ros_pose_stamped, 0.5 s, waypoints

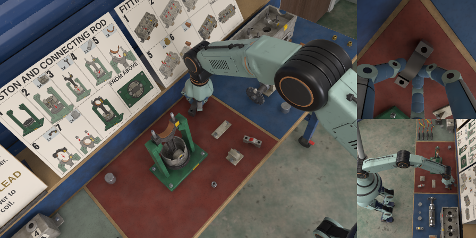R 664 -16 30, 16 3 -99, -94 -29 -16, 12, tips 0 -25 147, 5 7 145, -6 6 144. Base. Camera 188 358 863, 48 -28 -83, -70 -70 -17
pose: {position: {x: 0.6642, y: -0.0159, z: 0.0298}, orientation: {x: -0.800, y: 0.594, z: -0.052, w: 0.060}}
gripper: {position: 0.0120}
thumb: {thumb_x: 0.0000, thumb_y: -0.0252, thumb_z: 0.1467}
index: {index_x: 0.0045, index_y: 0.0066, index_z: 0.1446}
middle: {middle_x: -0.0061, middle_y: 0.0063, middle_z: 0.1443}
base: {forward: 0.0000, left: 0.0000, turn_left: 0.000}

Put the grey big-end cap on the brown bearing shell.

pose: {position: {x: 0.6642, y: -0.0159, z: 0.0476}, orientation: {x: -0.803, y: 0.591, z: -0.052, w: 0.060}}
gripper: {position: 0.0149}
thumb: {thumb_x: 0.0000, thumb_y: 0.0028, thumb_z: 0.1316}
index: {index_x: -0.0174, index_y: -0.0145, index_z: 0.1226}
middle: {middle_x: 0.0169, middle_y: -0.0122, middle_z: 0.1233}
base: {forward: -0.0001, left: 0.0003, turn_left: 0.000}
